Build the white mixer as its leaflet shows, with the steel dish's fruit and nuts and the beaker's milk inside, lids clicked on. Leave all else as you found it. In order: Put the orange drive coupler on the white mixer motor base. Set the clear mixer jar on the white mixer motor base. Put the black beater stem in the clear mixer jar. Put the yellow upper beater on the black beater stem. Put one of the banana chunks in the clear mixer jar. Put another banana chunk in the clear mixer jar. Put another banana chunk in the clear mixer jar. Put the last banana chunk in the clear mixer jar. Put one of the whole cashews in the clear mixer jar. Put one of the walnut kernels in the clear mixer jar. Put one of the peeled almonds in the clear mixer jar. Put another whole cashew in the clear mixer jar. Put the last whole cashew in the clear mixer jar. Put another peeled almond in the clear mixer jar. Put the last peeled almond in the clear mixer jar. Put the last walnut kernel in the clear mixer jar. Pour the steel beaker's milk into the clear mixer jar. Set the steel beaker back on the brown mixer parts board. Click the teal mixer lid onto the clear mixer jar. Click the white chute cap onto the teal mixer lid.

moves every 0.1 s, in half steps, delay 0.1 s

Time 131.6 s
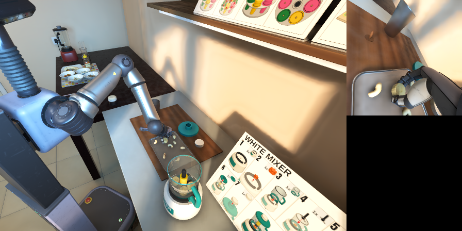C539 R490676417500600500549500587025t512516605i520552607m506554606r492534555e449571423

R498480498t501516497
R500460498500504498500i499492497m500493498
R498440496500510498500r500500498
R501420486500520500500r500500498
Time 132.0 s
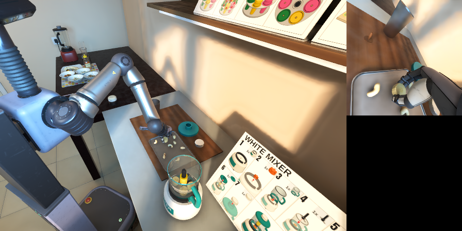C539 R490672416500600500550500586022t512517605i520551606m505553606r492534552e447567422

R504404474500528500500i498492498r500500498
R509394459500536500500r500500498
R515390445500542500500t502516497r500500498
R517394433500546500500i499491497m500493497r500500498
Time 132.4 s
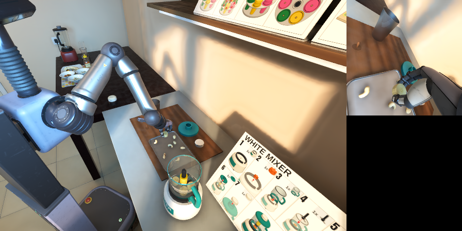C539 R491659413500600500561500579022t512517605i520551606m505552606r492534550e441557419

R520402427500550500500r500501498
R520412423500550500500
R520420421500550500500
R521426417500550500500r500501499
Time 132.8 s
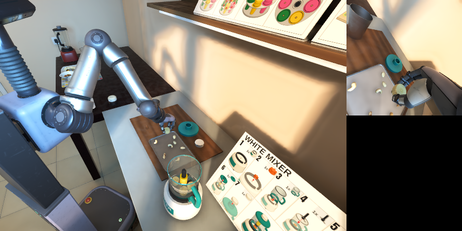C539 R495641400500600500583500556021t512518605i521550606m506552605r492535548e432542409

R523430416500550500500
R523436414500550500500
R525440412500550500500
R525444410500550500500
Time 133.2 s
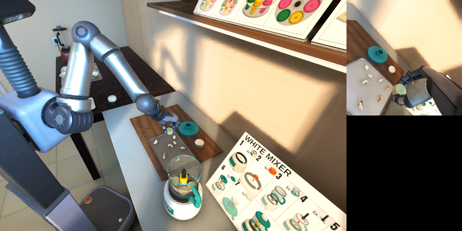C539 R499629386500600501595500531021t512518605i521550606m506552605r492536547e428536402

R528448406498550500500
R528452400498548500500
R531456392498548500500e527502492
R534464384500548500500e543508491
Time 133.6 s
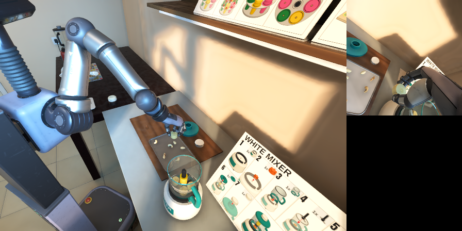C539 R504621370500600500600500503021t512518605i521550606m506552605r492536547e430535398

R536472377500548500500e559512487
R534484380500544500500e566512477
R529498394498536498500e565512469
R521522419498524498500
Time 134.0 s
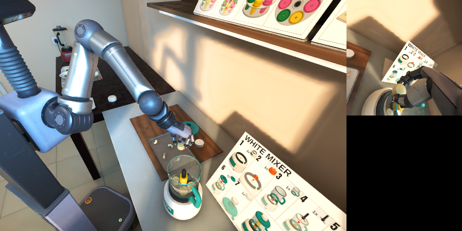C539 R510617350500600501597501477020t512518605i521550606m506552605r492536547e440536395

R512548451
R506562478
R500564494
R498550500
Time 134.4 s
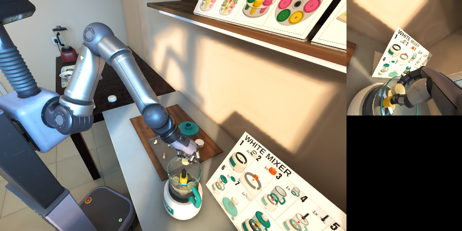C539 R512623341501600501595500469020t512518605i521550606m506552605r492536547e445537389

R498530502
R498514502
hold
hold
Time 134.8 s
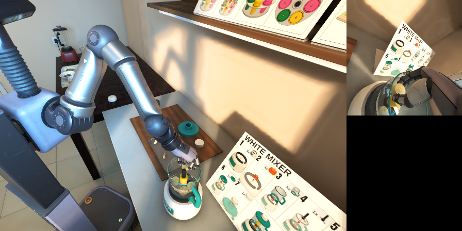C539 R512630341501600500595500469020t512518605i521550606m506552605r492536547e449538385

hold
hold
R498492502t501510498i499498499m499499499r500500502
R498474502t501501499i499509500m499508500r500498505
R498450502t501494500i499516500m500514500r500498507
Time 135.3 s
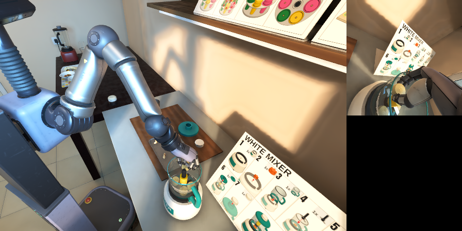C539 R512630341501600500595500469021t512519605i521551606m505553605r492536548e448537385

R498426504500504500500t501493500i499515499m500513500r500499505e465494535
R497414510500506500500m500508500r500500504e465504559
R494426526500508500500i500503500
R491448541500508502500
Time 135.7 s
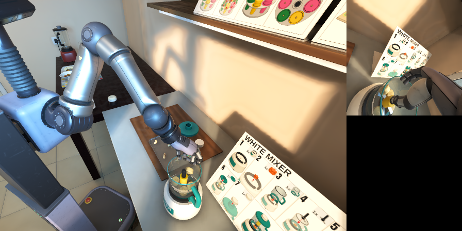C539 R512620342501600500595499468041t513513605i520567605m505567605r492534554e444536390

R491474537500506502500
R492488521
R495496508500502500500
hold
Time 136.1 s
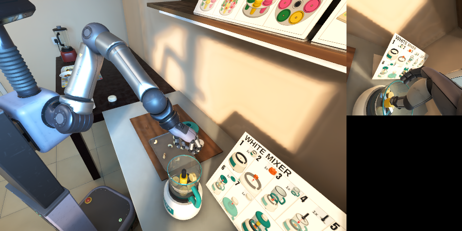C539 R511614347500600500593500464043t513512605i520567606m505567605r492534555e439539399

hold
hold
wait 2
Rt500498500i499503500m500496498
Rt499491501i497511501m499485490
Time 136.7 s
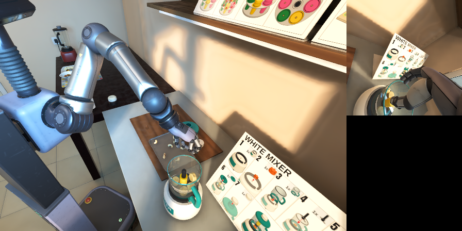C539 R511614347500600500593500464043t513512605i520567606m505567605r492534555e439539400

Rt500483500i496518500m499474476
Rt500481499i495518498m500475465
Rt500486498i495511497m501487471
Rt500493498i497504498m501495482
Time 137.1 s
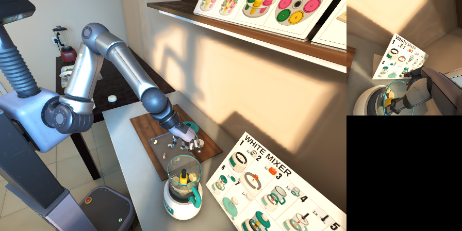C539 R511614347500600500593500464058t512492604i514588605m505538570r492534555e439539400

hold
Rm500499497
hold
R498498502t500505501i499496501
R495496518t500510499i499488497
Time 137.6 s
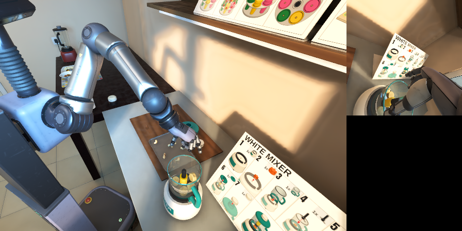C539 R511614347500600500593500464059t512491603i513588604m505536563r492534555e439539400

R491494539t500514494i500483489
R485498563498502498500t500514488i501486487
R482510579498506500500t500511488i501490491
R481540583500510500500t501511492i501490497e468544570
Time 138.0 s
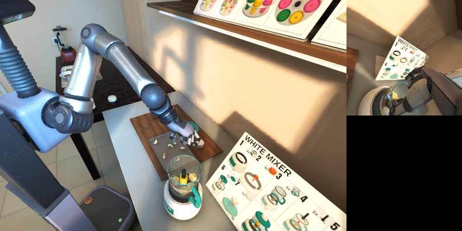C539 R509614355501600500593499463032t513508594i513568592m505536563r492534555e434541407

R483570583500514500500t501510496i501491499e481550567
R484598573500516500500t501506499i501495500e495552556
R485612563500518500500i500497500e508552547
R486622553502520500500e521556542
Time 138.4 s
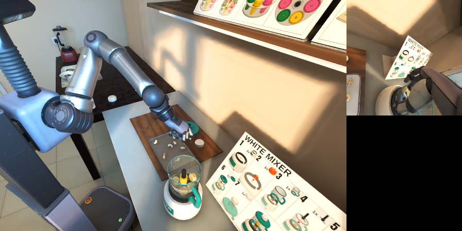C539 R507625367501600499590499456019t514517590i514560592m505536563r492534555e432548415

R486626547502520500500t500501500i500499500e529564540
R489628541500520500500t500503500e531576543
R489626539500518500500t500501499i501498499m500500499
R489618533500516500500t500501500i500500499
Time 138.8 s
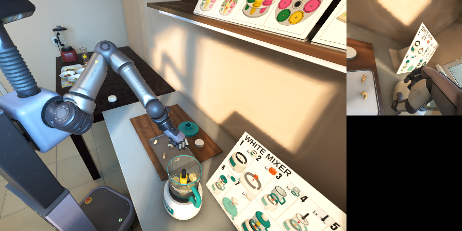C539 R505649375500600499584499445016t514519590i514558591m505536563r492534555e437562424

R490608529500514500500t500501500i500501500
R492592521
R493578515502506500500i500500501
R495560510
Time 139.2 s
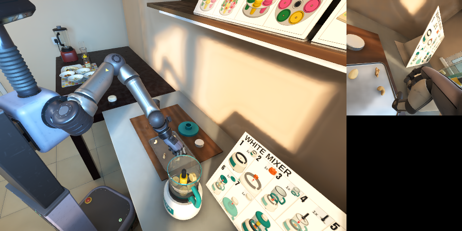C539 R504666379500600499580500440015t514520590i514559592m505536562r492534555e440575429

R496544506
R498526502
R498514500
hold
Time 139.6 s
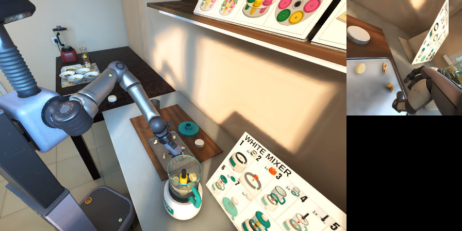C539 R504671380500600500580500440015t514520590i514559592m505536562r492534555e440581431

hold
hold
R501508508500502500500
R507518515
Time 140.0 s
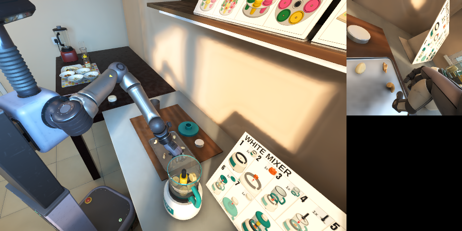C539 R504672380500600500580500439015t514520590i514559592m505536562r492534555e440583431

R509530517
R507536513498502500500
R503536508
R500530504
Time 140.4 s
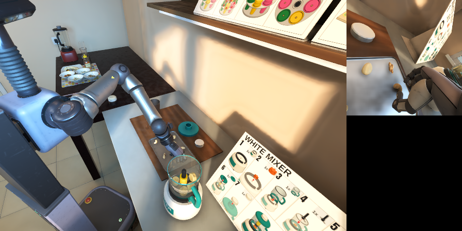C539 R506678382500600500579500438015t514520590i514559592m505536562r492534555e442585430

R498518502
hold
hold
hold
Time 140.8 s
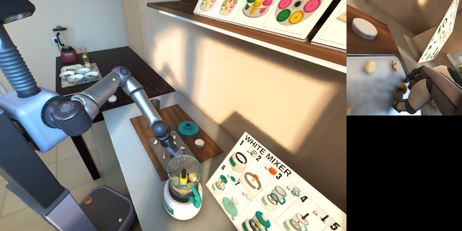C539 R506680383500600499579499438015t514520590i514558591m505536562r492534555e442587431

R498502502500498500500t501505500i500495500
R498502502500496500500
hold
R498502500500496500500i500496501
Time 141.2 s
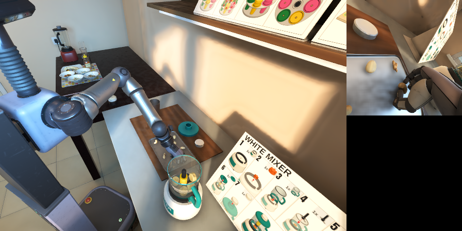C539 R506680383500600499579499439009t514524590i515554591m505536562r492534555e442588431

R498502500500496500500i500496501
Rt500502500i500496501
R498502502500496502500t500503500i501496500
Rt500503500i501496500
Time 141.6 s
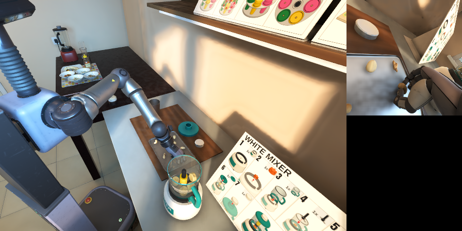C539 R506680383500600499581499441004t515526590i515549591m505536562r492534555e441590432

R498502500t500503501i501496501
Rt500499500i500501500
Rt500501499i500499499r500500499
Rt500503498i500497498m500500498r500500497
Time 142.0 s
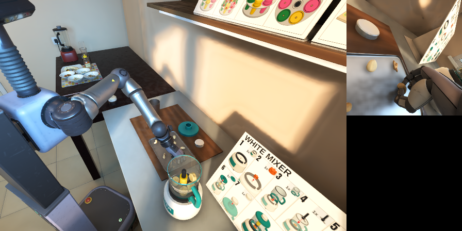C539 R506680383500600499581500441002t515527590i516548591m505536562r492534555e441590432

R498494500t500505498i500496498m500500497
R496482500
R498462500500502500500t501505499i501495499m500500497r500500498
R498440502500506498500r500500498
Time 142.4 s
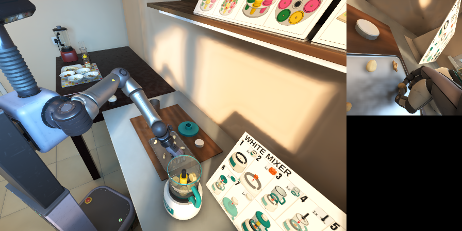C539 R506678383500600499581500441000t514529589i516547590m505536559r492534552e441588431

R498422500500512500500t501505498m500500497r500500498
R498406498500518500500t501506498i501494497r500500498
R500392498500522498500m500500497r500500498e563286343
R500380500502524498500e544302311
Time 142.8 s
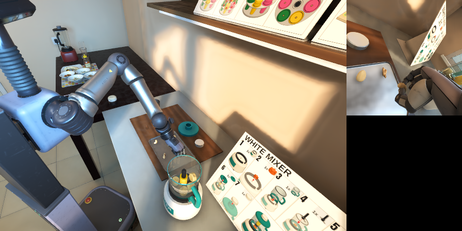C539 R506666382500600499576499435000t515529590i516546591m505536556r492534550e444571425

R494370498500528500500r500501498e507344322
R489364493500534502500m500501499e479380342
R485362485500538504500t500505498i500496498m500501499e461408368
R484364475502540504500i500497499m500501499r499501499e449430389
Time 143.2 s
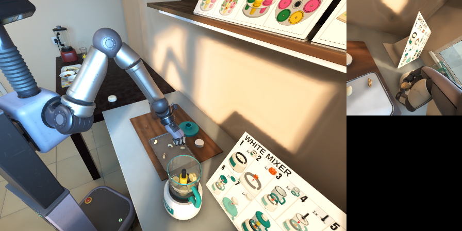C539 R506645382501600499565499424000t515533589i517542589m505537554r492535548e448542397

R483368462502542502500e439444415
R480372448500542500500e430458444
R475380434500542500500t501504499i501496499e426466472
R470392419500542500500e429474484
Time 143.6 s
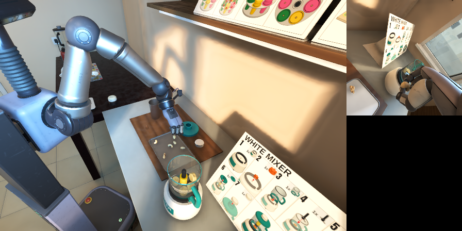C539 R503621374500600500542500409000t515533589i516542590m505537553r491536547e435530380

R470406405500540500500e438482493
R477424394500540500500t500505498i500495498e458490497
R491444389498538500500e486498497
R513470391498534500500t500506497e525504490
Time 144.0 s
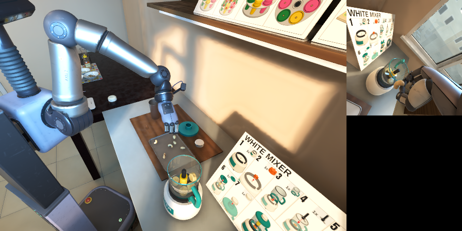C539 R499608359500600500523500403000t515533590i517541591m505537553r491536547e427527379

R536498399498532500500i501495497e562512483
R557530410498530500500e594526480
R553536436498522500500e586528485
R533526465498514500500
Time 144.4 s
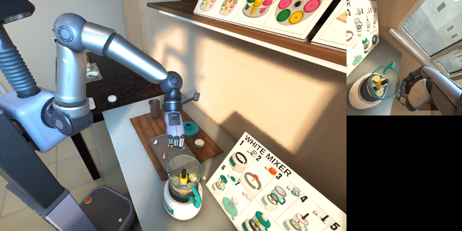C539 R505609343500600500505500400000t515533590i517541591m505537553r491536547e434529376

R511510489
hold
Rt500502499i500498499
Ri500499499m500500501r500500501
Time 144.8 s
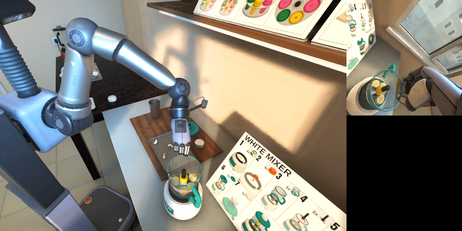C539 R508611340500600500501500400000t515533590i517541591m505537553r491536547e441531375

Rt500501499m500500502r501499502
Ri500499499m500500503r501499503
R500496502m500500502
R505488506t500497500i500504500m500499503r500499503
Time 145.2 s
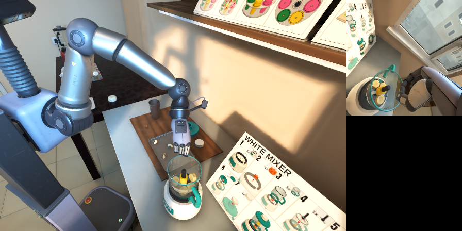C539 R508611340500600499501499400000t514533590i516542591m505537555r492535550e441531375

R517486513498502498500t500490502i499513501m500499504r500499504
R536502527493504493500t500487501i498517501m500501504r500499505
R555524541487508487500i498514501m500500505
R574550554480512478500
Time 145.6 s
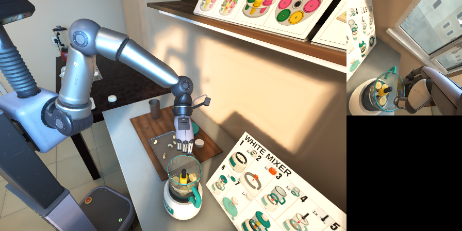C539 R512610342502600497499497400012t514522591i515556592m505537559r492534554e443532376

R583566561474514470500i500502500
R583576561473516464500e577578570
R577580559475518462500e574580548
R572584554479518458500e569584542
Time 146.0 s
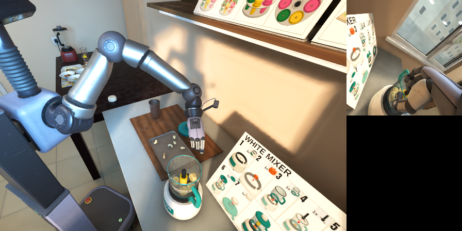C539 R528623352519596480488482402017t514519591i514560592m505536562r492534555e457545390

R564588549481518456500
R553596544486518455500
R541604541488518455500
R529616534492518453500e539614543
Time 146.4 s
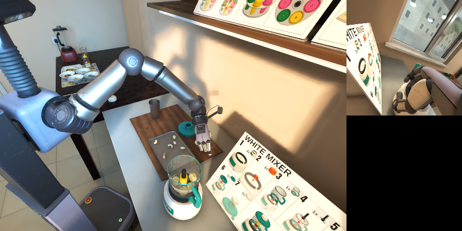C539 R539638360539586468472478407017t514519591i514560592m505536562r492534555e467562399

R520622526496516455500e531616537
R511620517497514460500e526610524
R505612512501514466500e523602512
R501596508502510472500e518586503
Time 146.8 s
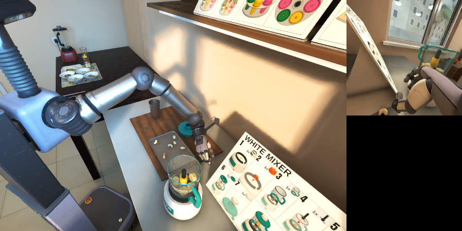C539 R542656363554575462461482410017t514519591i514560592m505536562r492534555e471577404

R500580504502508480500
R498560500501504488500
R496542500
R498524500
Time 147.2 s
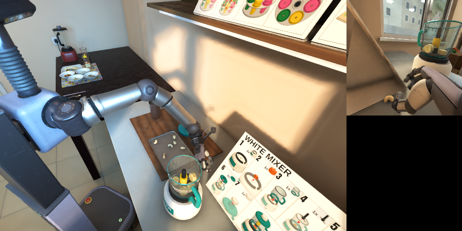C539 R543669363560569459455487412017t514519591i514560592m505536562r492534555e473591404

R498512500
R498504500
hold
hold
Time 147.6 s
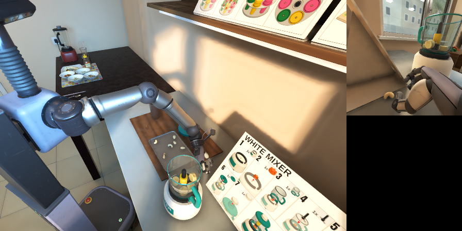C539 R543671363560569460455488412017t514519591i514560592m505536562r492534555e474593404

R498500500t499499500i499500500
R504508496502498498500t499498500i499501500
R513520491502498494500
R521532486503496492500t500499500
R525540484503496490500
